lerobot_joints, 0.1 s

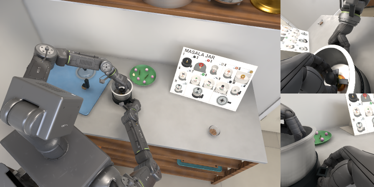R joints 29 5 -65 75 -11 -40 109, 525 132 24, 18 68 -71, 97 -25 0, 16, tips 13 23 104, 21 51 106, 5 52 105, -8 36 47, -18 35 43. L joints 79 50 -109 84 113 -32 -47, 538 211 81, -1 3 -100, -45 89 3, 25, tips 13 -20 104, 21 -59 106, 5 -57 106, -9 -36 47, -18 -35 43. Torso joints 796. Base. Camera 43 -269 1082, 45 31 -83, 62 -78 5
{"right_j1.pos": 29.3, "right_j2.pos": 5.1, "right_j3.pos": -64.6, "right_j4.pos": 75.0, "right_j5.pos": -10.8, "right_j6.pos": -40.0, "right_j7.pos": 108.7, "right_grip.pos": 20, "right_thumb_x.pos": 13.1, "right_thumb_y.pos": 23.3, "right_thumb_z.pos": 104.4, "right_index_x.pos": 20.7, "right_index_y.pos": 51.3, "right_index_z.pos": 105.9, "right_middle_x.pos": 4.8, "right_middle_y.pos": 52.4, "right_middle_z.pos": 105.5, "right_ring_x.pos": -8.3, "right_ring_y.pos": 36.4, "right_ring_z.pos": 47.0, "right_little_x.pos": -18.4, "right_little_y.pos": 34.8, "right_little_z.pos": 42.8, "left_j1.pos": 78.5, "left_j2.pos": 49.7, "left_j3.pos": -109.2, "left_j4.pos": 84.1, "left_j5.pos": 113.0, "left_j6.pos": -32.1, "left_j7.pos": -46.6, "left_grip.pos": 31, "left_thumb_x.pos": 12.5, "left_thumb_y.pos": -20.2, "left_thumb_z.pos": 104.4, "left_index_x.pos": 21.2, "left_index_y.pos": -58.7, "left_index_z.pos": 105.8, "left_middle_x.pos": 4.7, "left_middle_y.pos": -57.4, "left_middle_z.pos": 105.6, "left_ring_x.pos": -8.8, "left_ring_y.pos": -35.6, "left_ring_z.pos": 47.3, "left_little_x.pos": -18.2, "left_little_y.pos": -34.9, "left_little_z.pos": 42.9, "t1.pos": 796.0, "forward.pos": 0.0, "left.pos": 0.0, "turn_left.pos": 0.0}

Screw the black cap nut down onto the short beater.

{"right_j1.pos": 29.2, "right_j2.pos": 5.2, "right_j3.pos": -64.5, "right_j4.pos": 75.0, "right_j5.pos": -10.8, "right_j6.pos": -40.0, "right_j7.pos": 108.8, "right_grip.pos": 2, "right_thumb_x.pos": 16.4, "right_thumb_y.pos": 42.1, "right_thumb_z.pos": 98.4, "right_index_x.pos": 18.5, "right_index_y.pos": 43.2, "right_index_z.pos": 103.4, "right_middle_x.pos": 4.3, "right_middle_y.pos": 43.3, "right_middle_z.pos": 100.9, "right_ring_x.pos": -8.3, "right_ring_y.pos": 36.6, "right_ring_z.pos": 46.7, "right_little_x.pos": -18.1, "right_little_y.pos": 34.9, "right_little_z.pos": 42.9, "left_j1.pos": 87.7, "left_j2.pos": 49.9, "left_j3.pos": -123.9, "left_j4.pos": 93.8, "left_j5.pos": 78.2, "left_j6.pos": -17.7, "left_j7.pos": 9.7, "left_grip.pos": 32, "left_thumb_x.pos": 12.5, "left_thumb_y.pos": -19.7, "left_thumb_z.pos": 104.6, "left_index_x.pos": 21.1, "left_index_y.pos": -58.9, "left_index_z.pos": 105.9, "left_middle_x.pos": 4.7, "left_middle_y.pos": -57.9, "left_middle_z.pos": 105.9, "left_ring_x.pos": -9.0, "left_ring_y.pos": -35.8, "left_ring_z.pos": 47.3, "left_little_x.pos": -17.7, "left_little_y.pos": -34.2, "left_little_z.pos": 43.6, "t1.pos": 796.7, "forward.pos": 0.0, "left.pos": 0.1, "turn_left.pos": 0.0}
